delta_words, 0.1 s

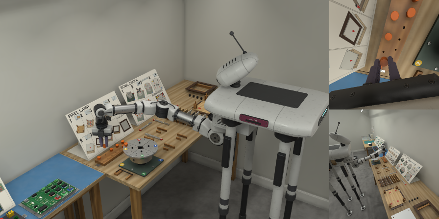R -377 1111 1780, 1 100 0, 99 -1 -10, 19. Base. Camera 2063, -1 45 89, 100 2 0

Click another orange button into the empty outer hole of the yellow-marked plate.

R right 12 up 48 near 10 close 19
